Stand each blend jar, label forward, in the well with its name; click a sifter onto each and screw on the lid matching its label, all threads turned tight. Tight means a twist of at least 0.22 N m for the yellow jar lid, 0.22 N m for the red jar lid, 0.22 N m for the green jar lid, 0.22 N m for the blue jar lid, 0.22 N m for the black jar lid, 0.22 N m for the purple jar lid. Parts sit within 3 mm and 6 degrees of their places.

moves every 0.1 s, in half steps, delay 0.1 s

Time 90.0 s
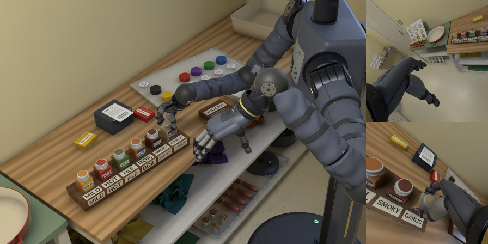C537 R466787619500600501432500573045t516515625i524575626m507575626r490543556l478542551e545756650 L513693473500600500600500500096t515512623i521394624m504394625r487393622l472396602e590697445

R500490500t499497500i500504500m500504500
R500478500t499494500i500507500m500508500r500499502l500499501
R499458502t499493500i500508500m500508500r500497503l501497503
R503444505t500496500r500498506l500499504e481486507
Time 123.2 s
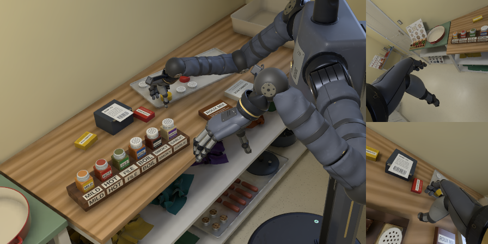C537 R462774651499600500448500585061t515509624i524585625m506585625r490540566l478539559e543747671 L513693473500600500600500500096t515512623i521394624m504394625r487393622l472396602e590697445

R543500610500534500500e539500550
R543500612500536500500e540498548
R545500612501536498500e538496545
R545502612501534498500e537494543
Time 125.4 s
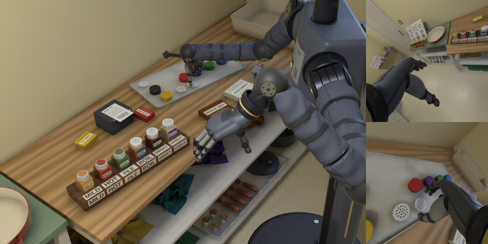C537 R490798719500600500519500598056t515511624i524582625m506582625r490540566l478539560e566748689 L513693473500600500600500500096t515512623i521394624m504394625r487393622l472396602e590697445

R501530498t500504500i500495500m500495500
R501524498t500504500i500495500m500495500
R500516500t500504500i500495500m500495500
Rt500504500i500495500m500495500
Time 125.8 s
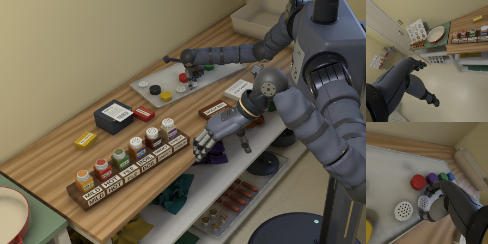C537 R490804719500600500519500598044t515516624i524575625m506576625r490540566l478539560e566749688 L513693473500600500600500500096t515512623i521394624m504394625r487393622l472396602e590697445

R500502500t500504500i500496500m500495500
Rt500501500i500496500m500495500
Rt500502500i499500500m500499500
Rt501507499i499498500m500498499r500501499l501501499
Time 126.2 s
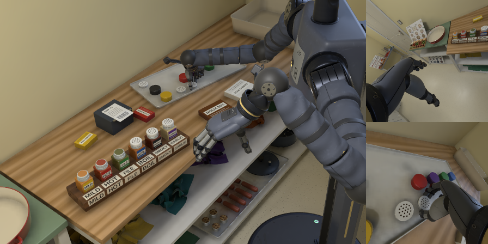C537 R490804719500600500519500598040t515517625i524572625m506572626r490540566l478539560e565749688 L513693473500600500600500500096t515512623i521394624m504394625r487393622l472396602e590697445

Rt501512498i499497499m500497498r500500497l501500497
Rt501513498i500495499m500496498l501500497
Ri500494499m500494498r500500497l501500497
R500500500r500500497l501500497
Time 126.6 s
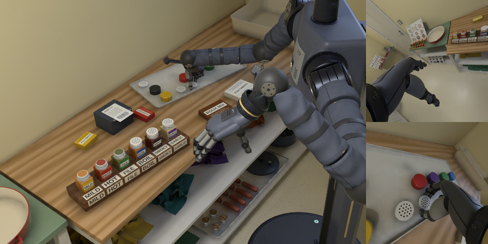C537 R490804719500600500519500598038t515519624i524572625m506572625r490540563l479539556e565749688 L513693473500600500600500500096t515512623i521394624m504394625r487393622l472396602e590697445

R499492497r500500497
R496480492500498500500i499494499m500494499r500500497l500500498
R489452476500490500500
R477426453500480500500r500501497l500501498
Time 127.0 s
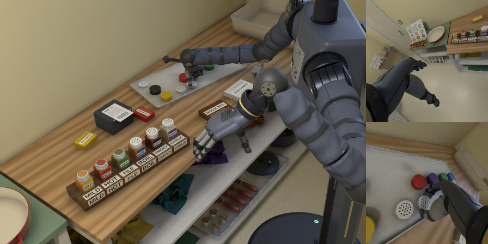C537 R488799716500600500516500599038t515519624i524572625m506572625r491540559l479539554e565749688 L513693474500600500600500500096t515512623i521394624m504394625r487393622l472396602e590697445

R464408426500470500500
R456402405500462500500e472486502
R453414393500458500500r499501499l500501499e462488494
R450432390498458499500e455492482
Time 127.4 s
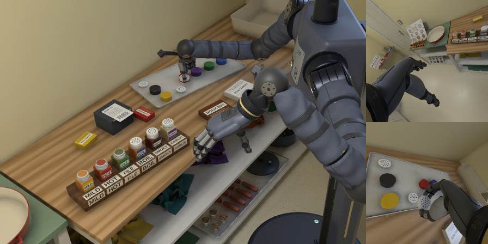C537 R479779697500600501489499599038t515519624i524572625m506572625r490541557l479540552e560747688 L513693473500600500600500500096t515512623i521394624m504394625r487393622l472396602e590697445

R450460390498456499500e456498472
R450484392500456500500t500512498r500501499l500501499e460500467
R450498390500456500500e461502463
R450500390498458499500e460502460
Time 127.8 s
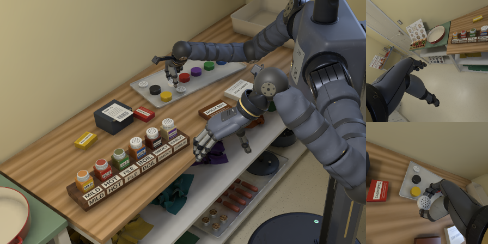C537 R468774673500600501457500590038t515519624i524572625m506572625r490542556l478542551e550746681 L513693474500600500600500500096t515512623i521394624m504394625r487393622l472396602e590697445

R450500392498458499500e461500458
R450500392497456501500e461498457
R450500390499456502500e462496455
R452500391499456502500e460492452
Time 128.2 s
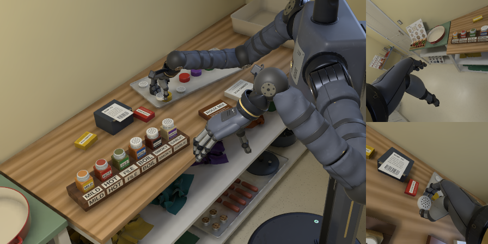C537 R457774649500600500430500571038t514519624i524572625m506572625r490542556l478542551e541746671 L513693473500600500600500500096t515512623i521394624m504394625r487393622l472396602e590697445

R450500392497456501500e461488450
R450500392498458499500e460486448
R450500390500458500500e458482445
R450500390499456502500
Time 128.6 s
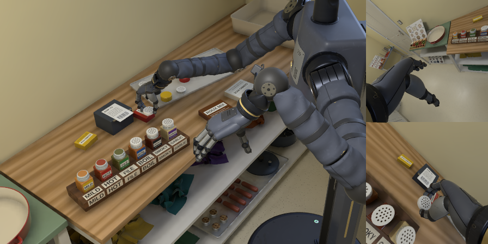C537 R445774625501600500411501545038t514519624i524572625m506572625r490542556l478542551e532742660 L513693473500600500600500500096t515512623i521394624m504394625r487393622l472396602e590697445

R452498393499456502500
R452500393497458501500
R450500392497458501500
R452500393499458502500t502512498r500501500
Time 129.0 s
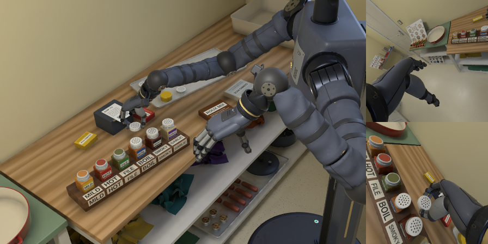C537 R434774601501600500401501513038t514519624i524572625m506572625r490542556l478542551e523736645 L513693473500600500600500500096t515512623i521394624m504394625r487393622l472396602e590697445

R454500398499460502500
R458502405498462499500e467432431
R469504432498472499500e470436447
R478504462499484502500e484456464
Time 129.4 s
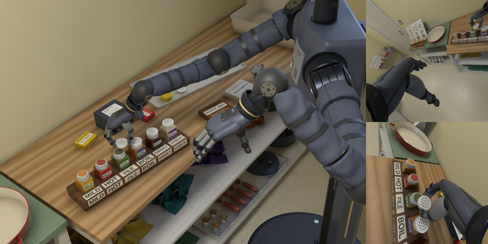C537 R425774581501600501401501485038t515519624i524572625m506572625r490543556l478542551e516722629 L513693473500600500600500500096t515512623i521394624m504394625r487393622l472396602e590697445

R491512482497492501500e494480479
R497514495e499492491
R499512502e498496499
Re497496503
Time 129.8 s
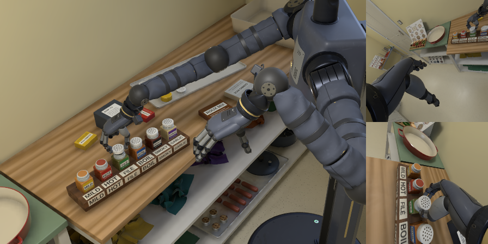C537 R424776578500600500402500482038t515519624i524572625m506572625r490543556l478542551e515719626 L513693474500600500600500500096t515512623i521394624m504394625r487393622l472396602e590697445

hold
hold
hold
R501506503e497496503
R501512504e496496505
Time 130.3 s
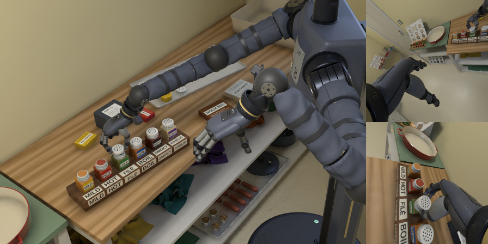C537 R424777578500600500402500482038t515519624i524572625m506572625r490543556l478542551e514719627 L513693473500600500600500500096t515512623i521394624m504394625r487393622l472396602e590697445

R500518506
R499520502
R500512500
R500504500e497492501
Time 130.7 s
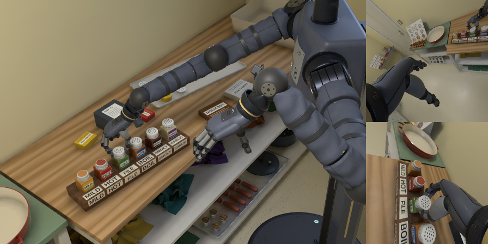C537 R424780579500600500402500482038t515519624i524572625m506572625r490543556l478542551e514719626 L513693473500600500600500500096t515512623i521394624m504394625r487393622l472396602e590697445

hold
hold
hold
R500504500t500506499i500497499m500497499
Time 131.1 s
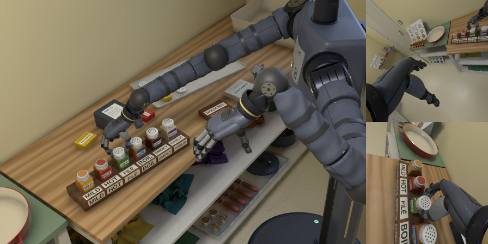C537 R424780579500600500402500482038t515519624i524572625m506572625r490543556l478542551e514718627 L513693473500600500600500500096t515512623i521394624m504394625r487393622l472396602e590697445

Rt500501500i500500501m500499500
Rt500499500i500502500m500502500
R501502503t500497500i500503500m500503500
R501500503t500496500i500504500m500504500
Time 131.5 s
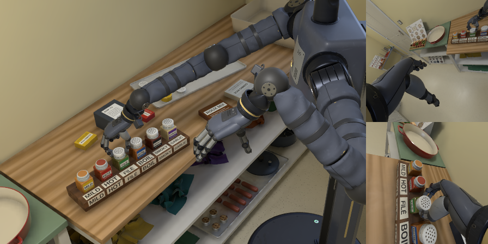C537 R424781579500600500402500482042t515517624i524574625m506574625r490543556l478542551e514718627 L513693473500600500600500500096t515512623i521394624m504394625r487393622l472396602e590697445

R500494500t500492500i500509500m500509500r500499502l500499501
R500484500t500493500i500510500m500510500r500499504l501497503
R502476507l501498505
R511468526500498500500r500499506l500499503e492498558
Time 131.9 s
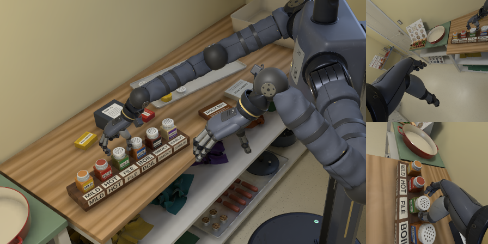C537 R424778580500600500402500482059t515510624i524584625m506584625r490542559l479539554e514718629 L513693473500600500600500500096t515512623i521394624m504394625r487393622l472396602e590697445

R518464550500496500500l500500502
R530476578500494500500i499500500r500499505l500500503
R541492598500492500500r500500502
R543498610501490498500r500500502l500500503
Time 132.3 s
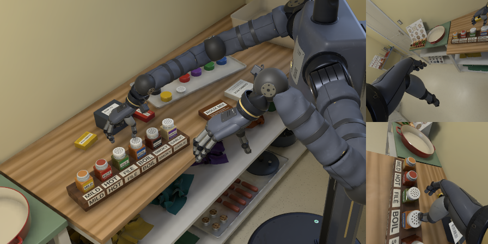C537 R430773595499600500402499478061t515509624i524585625m506585625r490540565l479539557e515721653 L513693473500600500600500500096t515512623i521394624m504394625r487393622l472396602e590697445

R545500612499490497500e538508621
R545502612498490499500e544500616
R544502614500488500500l500500501
R544502614501488498500
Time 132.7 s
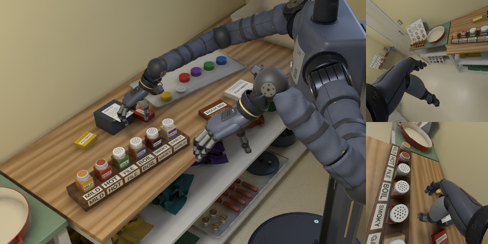C537 R440773620499600500405499470061t515509624i523585625m506585625r490541566l478539559e526722678 L513693473500600500600500500096t515512623i521394624m504394625r487393622l472396602e590697445

R544498614501490498500
R545500612501490498500
R543500612498490499500
R545500612498490499500
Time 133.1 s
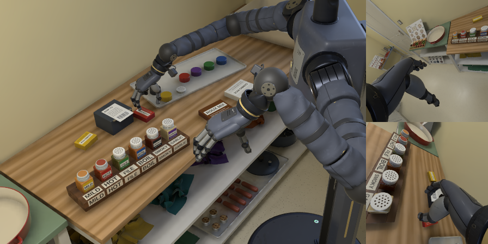C537 R450773644500600500407499463061t515509624i523585625m506585625r490541566l478539560e540719697 L513693473500600500600500500096t515512623i521394624m504394625r487393622l472396602e590697445

R545500612501490498500
R543500612501492498500e562464557
R543502612500492500500
R545502612500490500500
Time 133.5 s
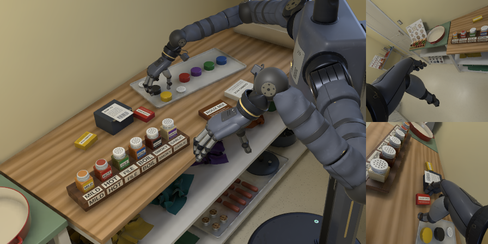C537 R460773669500600500410500456061t515509624i523585625m506585625r490541566l478539560e554712710 L513693474500600500600500500096t515512623i521394624m504394625r487393622l472396602e590697445

R545508612501490498500
R543526612501490498500
R543546610500490500500
R541568605500490500500
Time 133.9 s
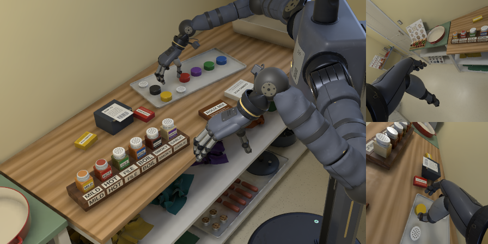C537 R470778693500600500413500450061t515509624i523585625m506585625r490541566l478539560e565708715 L513693473500600500600500500096t515512623i521394624m504394625r487393622l472396602e590697445

R536580593500492500500
R525576567500494500500
R516562543500496500500
R509540518
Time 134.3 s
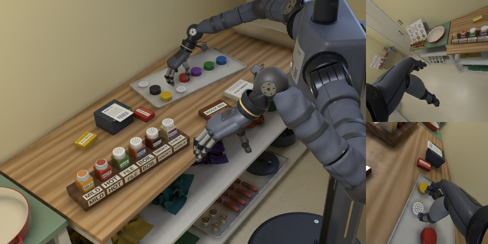C537 R476794709500600499416500446061t515509624i523585625m506585625r490541566l478539560e566715714 L513693474500600500600500500096t515512623i521394624m504394625r487393622l472396602e590697445

R503520505502498501500
R500508500
hold
hold
